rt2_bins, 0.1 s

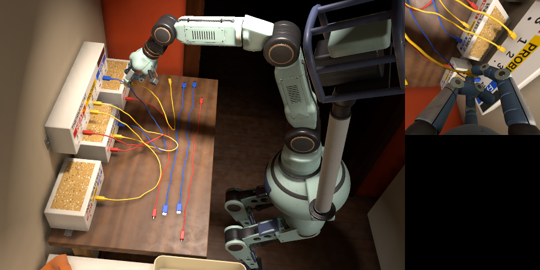R 580 -67 243, 49 1 -87, 87 -1 49, 17, tips 0 28 101, 11 0 142, -11 0 142. Base. Camera 345 938 1129, -2 -67 -74, -100 -5 7

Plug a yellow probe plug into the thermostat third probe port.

0 142 127 125 128 128 127 221 128 128 128 128 128 128 128 128 128 128 128 128
